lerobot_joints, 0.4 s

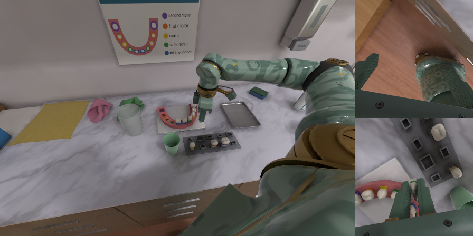R joints 92 80 -85 122 -127 107 -35, 403 -373 121, 0 0 -100, -68 73 0, 13. L joints 62 71 -62 121 109 -107 82, 406 336 56, 0 0 -100, 0 -100 0, 110. Torso joints 271. Base. Head -38 45. Camera 158 -50 508, 56 -43 -71, -61 -79 0
{"right_j1.pos": 92.3, "right_j2.pos": 79.6, "right_j3.pos": -85.0, "right_j4.pos": 121.7, "right_j5.pos": -127.1, "right_j6.pos": 107.1, "right_j7.pos": -35.2, "right_grip.pos": 11, "left_j1.pos": 61.6, "left_j2.pos": 71.2, "left_j3.pos": -62.2, "left_j4.pos": 121.4, "left_j5.pos": 109.1, "left_j6.pos": -106.9, "left_j7.pos": 81.6, "left_grip.pos": 100, "t1.pos": 270.6, "forward.pos": 0.0, "left.pos": 0.0, "turn_left.pos": 0.0, "pan.pos": -37.9, "tilt.pos": 45.1}

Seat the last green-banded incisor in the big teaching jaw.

{"right_j1.pos": 94.5, "right_j2.pos": 65.1, "right_j3.pos": -86.5, "right_j4.pos": 109.4, "right_j5.pos": -127.7, "right_j6.pos": 107.6, "right_j7.pos": -25.4, "right_grip.pos": 7, "left_j1.pos": 61.4, "left_j2.pos": 71.1, "left_j3.pos": -62.2, "left_j4.pos": 121.2, "left_j5.pos": 108.9, "left_j6.pos": -106.7, "left_j7.pos": 81.3, "left_grip.pos": 100, "t1.pos": 271.7, "forward.pos": 0.0, "left.pos": 0.0, "turn_left.pos": 0.0, "pan.pos": -37.8, "tilt.pos": 45.1}
